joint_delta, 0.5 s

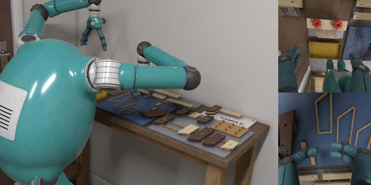R joints 90 59 -54 120 90 -100 -9, 418 -135 46, -1 1 -100, 2 100 1, 27, tips 0 -22 129, 12 21 131, -12 21 131. L joints 123 74 -65 106 -65 106 -25, 439 199 237, 0 0 -100, 0 -100 0, 126, tips 0 75 145, 12 -74 147, -12 -74 147. Torso joints 416. Base. Camera -848 -1065 640, 75 56 -34, 61 -79 5

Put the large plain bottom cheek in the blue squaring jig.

R377692603610568611557512t500493501i500507500m500507500 B500500500
